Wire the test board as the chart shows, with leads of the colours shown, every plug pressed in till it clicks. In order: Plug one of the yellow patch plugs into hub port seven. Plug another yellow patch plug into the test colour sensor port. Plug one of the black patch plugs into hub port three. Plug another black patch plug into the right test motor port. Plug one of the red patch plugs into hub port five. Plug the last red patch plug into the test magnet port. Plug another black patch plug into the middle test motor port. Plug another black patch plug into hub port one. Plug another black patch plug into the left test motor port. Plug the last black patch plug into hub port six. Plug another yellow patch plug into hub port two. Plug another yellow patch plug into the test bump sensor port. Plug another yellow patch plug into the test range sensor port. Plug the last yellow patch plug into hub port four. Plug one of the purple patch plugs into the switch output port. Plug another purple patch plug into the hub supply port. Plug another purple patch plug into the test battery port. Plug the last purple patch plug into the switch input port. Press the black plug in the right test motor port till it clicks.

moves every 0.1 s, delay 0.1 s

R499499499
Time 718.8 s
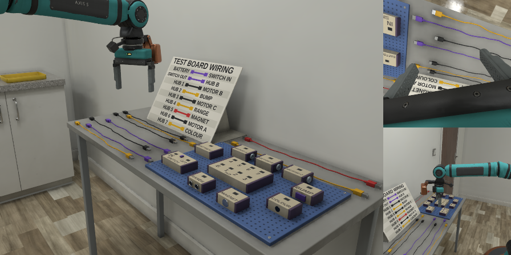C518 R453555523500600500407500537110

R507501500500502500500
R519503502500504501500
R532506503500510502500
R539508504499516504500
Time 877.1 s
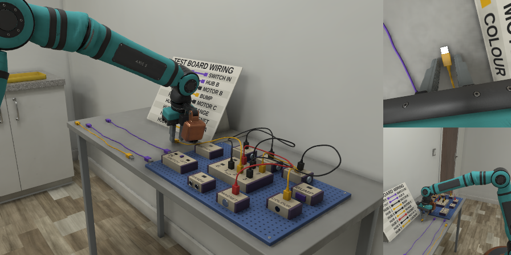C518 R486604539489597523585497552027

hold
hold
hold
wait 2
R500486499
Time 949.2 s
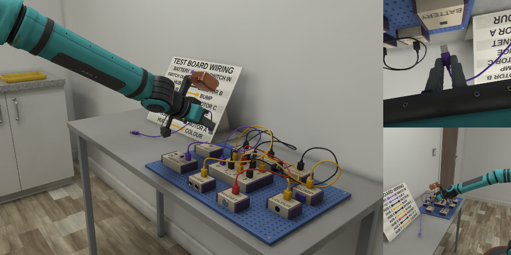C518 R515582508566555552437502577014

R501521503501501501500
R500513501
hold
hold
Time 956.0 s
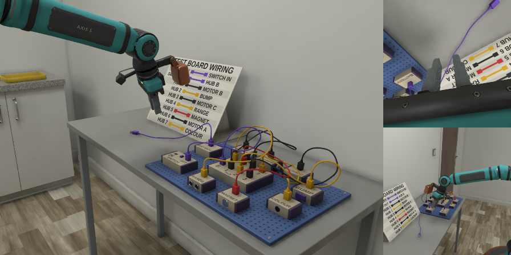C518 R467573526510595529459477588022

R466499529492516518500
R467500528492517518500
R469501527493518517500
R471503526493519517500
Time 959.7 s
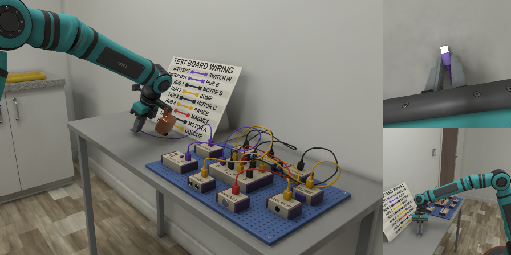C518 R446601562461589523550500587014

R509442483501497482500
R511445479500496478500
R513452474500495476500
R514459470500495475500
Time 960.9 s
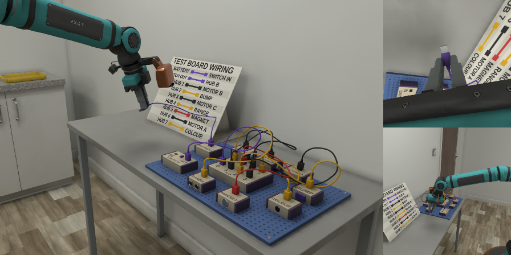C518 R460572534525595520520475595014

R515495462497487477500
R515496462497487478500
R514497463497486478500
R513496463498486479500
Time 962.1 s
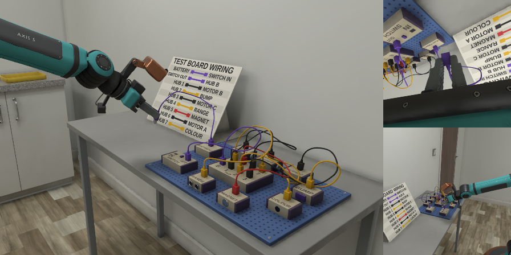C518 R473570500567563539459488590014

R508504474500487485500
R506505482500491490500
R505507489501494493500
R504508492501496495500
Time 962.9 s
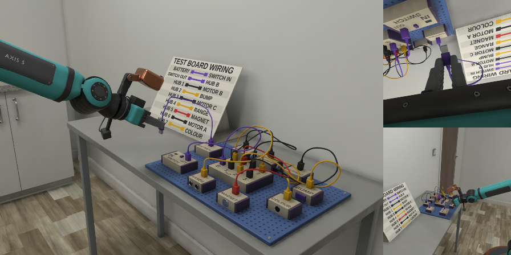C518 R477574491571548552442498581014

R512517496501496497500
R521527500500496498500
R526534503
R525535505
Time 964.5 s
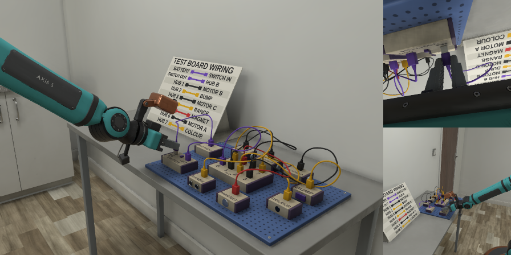C518 R487591491570546555438500579014

R500515500
R500513501
hold
R499507501
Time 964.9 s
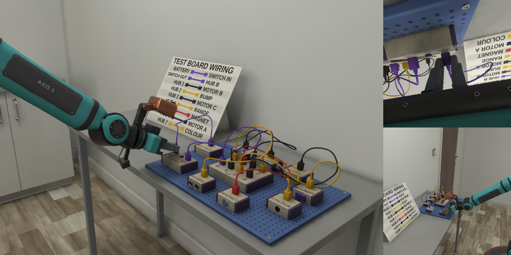C518 R487593491571543556438500579014

R499502500
R499499500
hold
hold
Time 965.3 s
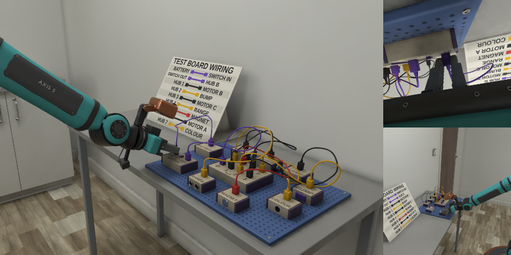C518 R487594491570545555438500579014

hold
R499499500500500500510
R499499500500500500508
hold
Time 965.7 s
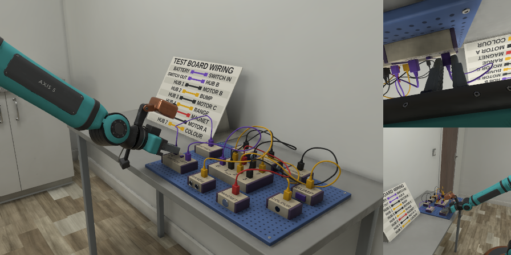C518 R487594491570545555438500579023

hold
R498497499
R492490494
R486482489
R484480487500499501500
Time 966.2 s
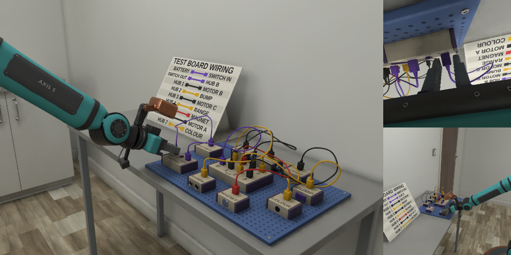C518 R487594491570546555438500579022

R486483489
R490488492499500502500
R492490494498500502500
R492490495498500503500
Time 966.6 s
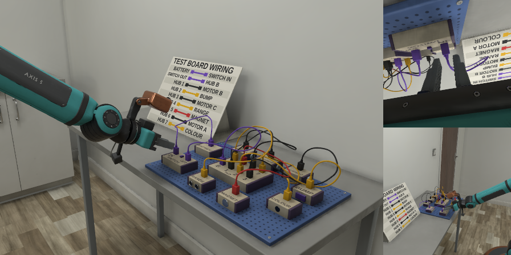C518 R483589488569546555438500578022

R493490494498500502500
R493490494498500502500
R493491494498500502500
R493491494498500502500
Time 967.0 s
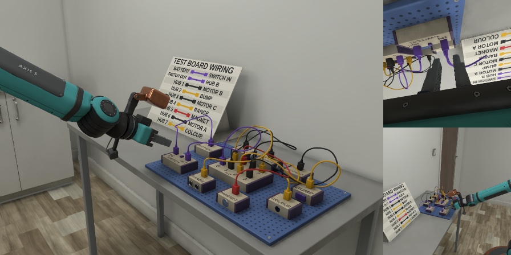C518 R480585486568550554438500578022

R493491494498500502500
R492490494498500502500
R492490494498500503500
R492490494498500503500
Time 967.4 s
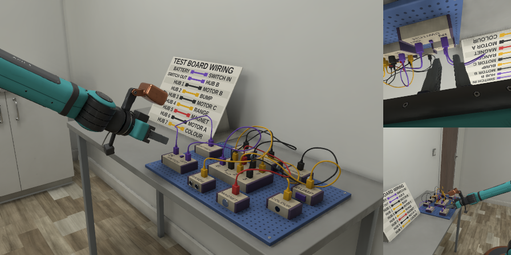C518 R478583485567552553438500578022

R493491494498500504500
R493490493497500504500
R492490493497500504500
R492490493497501504500
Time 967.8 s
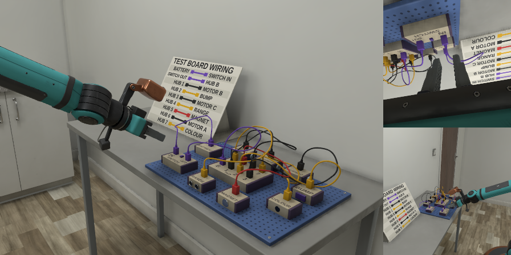C518 R476580483564556552437500578022

R492491493497501504500
R492491493497500504500
R492490492496500504500
R492490492497500503500
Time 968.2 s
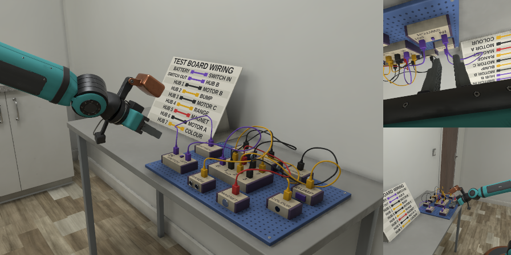C518 R474578481562560550438499578022

R492489493497500503500
R491489492497500504533
R488484489496499506500
R486482486496499506500
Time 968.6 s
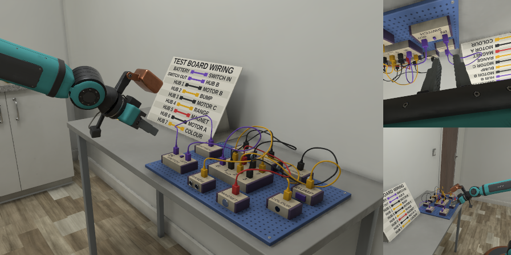C518 R471575479560564548438500578043

R489485488497499505500
R493491492
hold
hold
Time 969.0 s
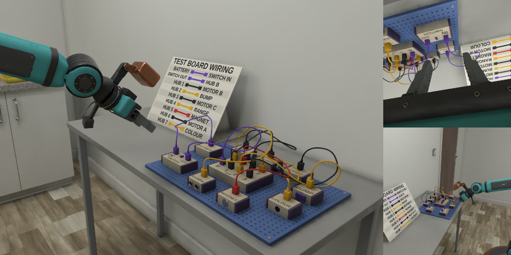C518 R468571476556569546437499578055

hold
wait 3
R509494495
R519488489499500499500
R532482482499496499500
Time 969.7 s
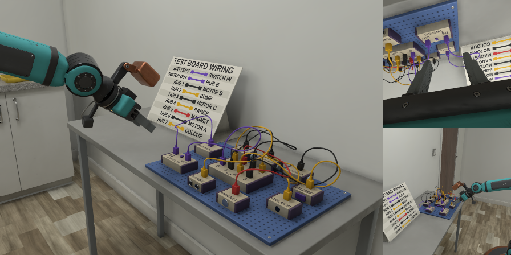C518 R468570475556569546437499578055

R541478476499491499500
R549476472500485500500
R554474470501480500467
R559476470501479499500
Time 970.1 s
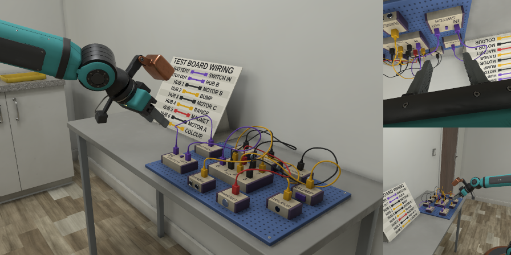C518 R481564468551570551430500571055

R562479471501479499500
R565484474501482499500
R567488477501484499500
R569494480501489499500
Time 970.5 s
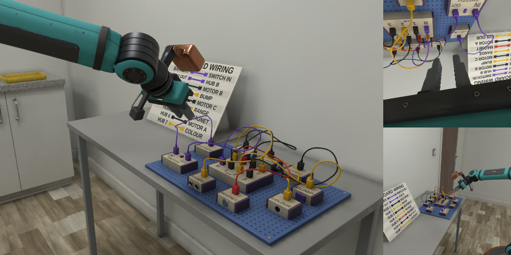C518 R501558459539569561416500554022

R570498483501493499500
R571502486501499499500
R571504488501503499500
R571506489501508499500
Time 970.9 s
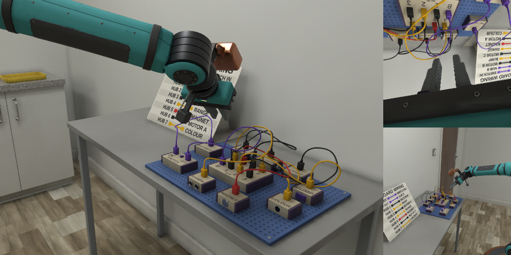C518 R520557454534568565412500547022

R570508490500513499500
R568514493500517499500
R565522498500521499500
R558533505501523499500
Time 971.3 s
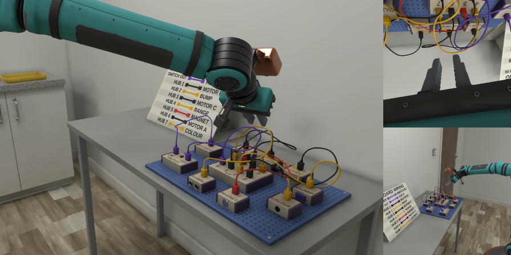C518 R543560451541568561417499556022

R550543512501523499500
R541550517501520498500
R534555521500514498500
R526552520
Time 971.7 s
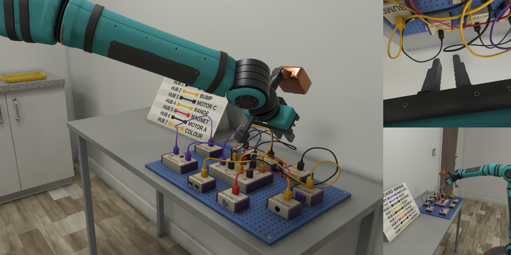C518 R561572454554567550433499574022

R519544518
R512529512
R506515506500501500500
hold
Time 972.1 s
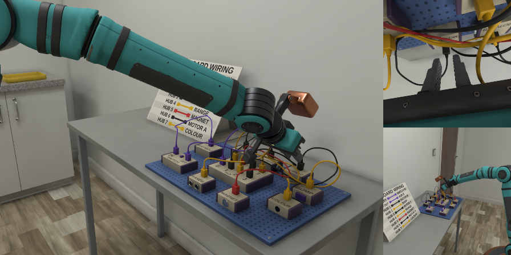C518 R568587459558567546438500578022

R499500501
hold
hold
hold
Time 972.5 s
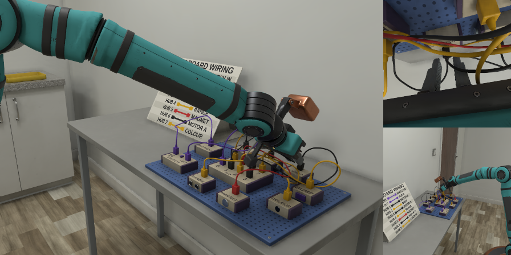C518 R569589460558567546438500579022

R504505504500500500504
R509511508
R512515510
R511513508
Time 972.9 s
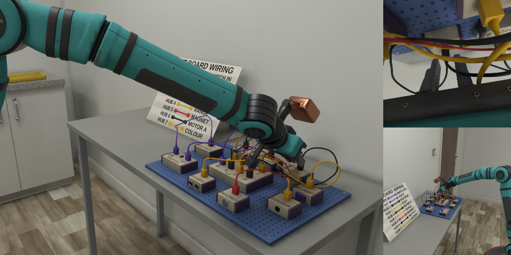C518 R571591462558567546438500579026

R507507505
hold
hold
R499498500500500499474
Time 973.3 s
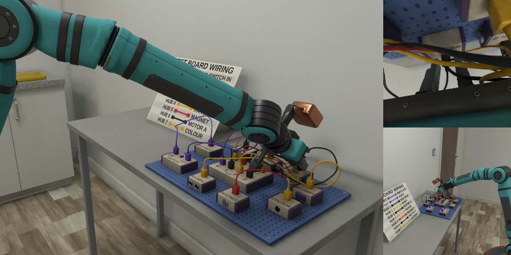C518 R573594463558567546438500579026

R499498499
hold
hold
R499498499
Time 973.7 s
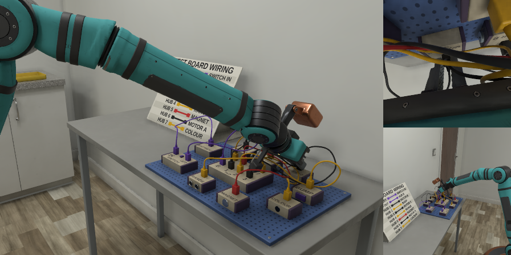C518 R573594464558567546438500578014

R499495499
R499491499
R499487499
R499483499
R498484499
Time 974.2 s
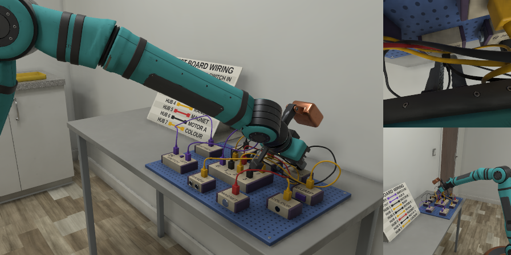C518 R573593463558567546438500578014

hold
R499497500
hold
hold
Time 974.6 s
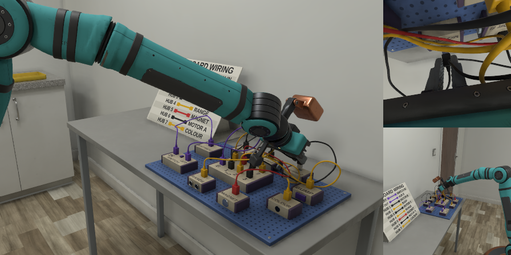C518 R573590463559567546438500579014

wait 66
R499499500
R499500500
R499502500
R499503499
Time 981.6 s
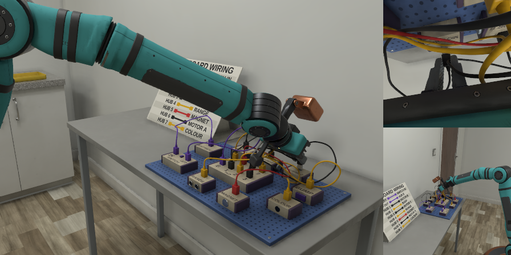C518 R573590464559567546438500579014

R499506499
R499508499
R499511500
R500513501
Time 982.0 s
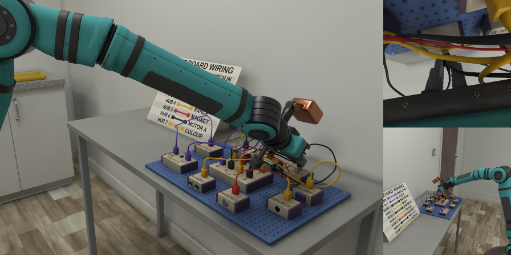C518 R573592463559567546438500578014

R500512501
hold
R500504500
R499500500
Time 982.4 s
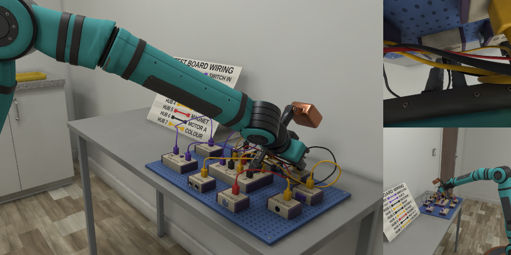C518 R573594464559566546438500579014

R499499499
hold
hold
R499499500500500500513
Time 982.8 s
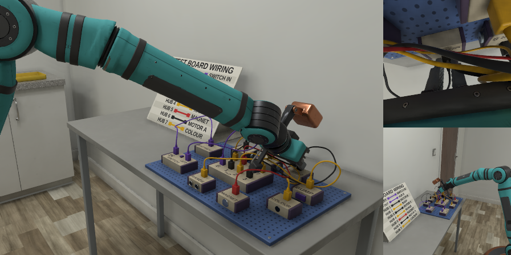C518 R573594464559567546438500578014

hold
hold
hold
R498496498
R492489494
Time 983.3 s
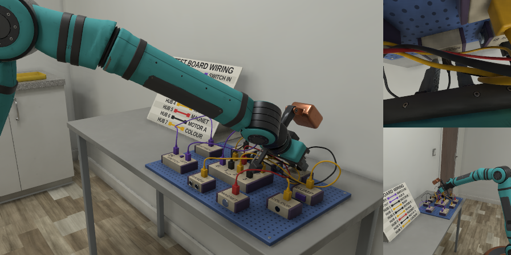C518 R573595464559567546438500579027

R486480488
R478465482500500500500
R473453478
R471444476
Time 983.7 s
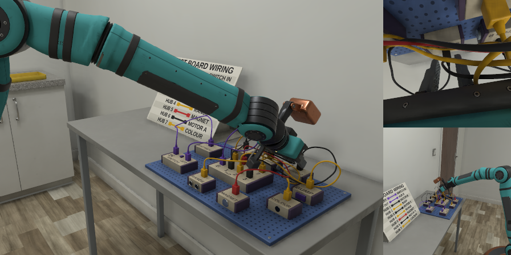C518 R570590461559567546438500579027

R470441476
R471440475
R469441474
R466444472
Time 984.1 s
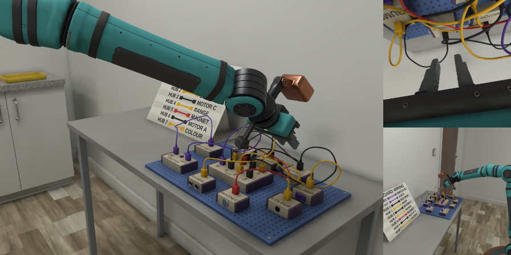C518 R561573454559567546438500579027

R463450470500500500528
R465461471
R470472476
R480483484
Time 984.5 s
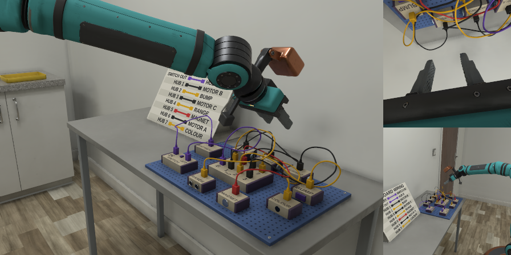C518 R551557445559567546438500579055

hold
hold
hold
hold
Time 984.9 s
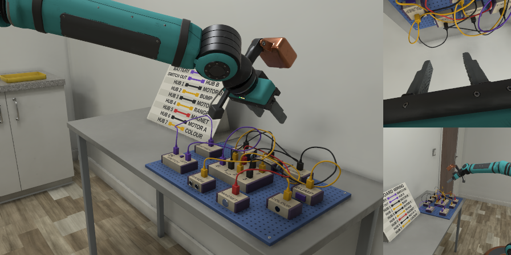C518 R546553441559567546438500579055

hold
hold
hold
hold
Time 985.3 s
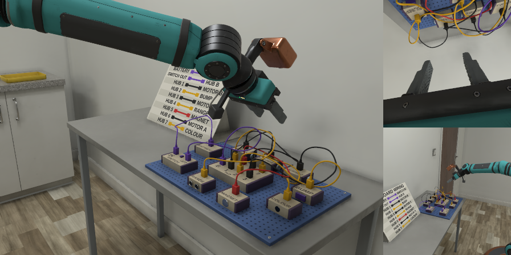C518 R546553441558567546438500579055

hold
hold
hold
hold
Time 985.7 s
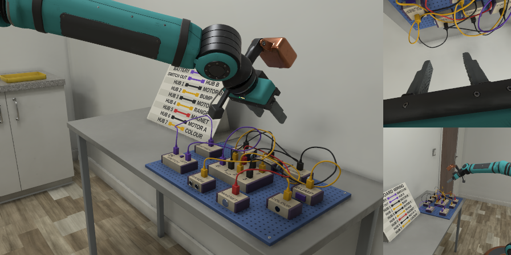C518 R546553441558567546438500579055

done
